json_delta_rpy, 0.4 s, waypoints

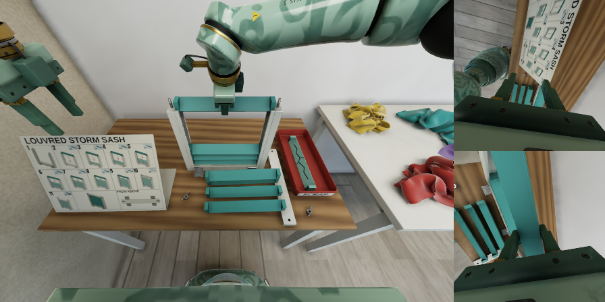R 566 6 1061, 44 0 -90, 90 0 44, 42. L 415 336 1122, 0 0 -100, 100 0 0, 53. Base. Head 0 50. Camera 163 0 1320, 64 0 -77, 0 -100 0

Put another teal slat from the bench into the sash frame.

{"right": {"position": {"x": 0.1, "y": 0.1, "z": -96.8}, "rotation": {"roll": -0.1, "pitch": 1.1, "yaw": 0.0}, "grip": 0.30}, "left": {"position": {"x": -0.1, "y": 0.0, "z": 0.0}}, "base": {"forward": 0.0, "left": 0.1, "turn_left": 0.0}, "head": {"pan": 0.1, "tilt": 0.0}}
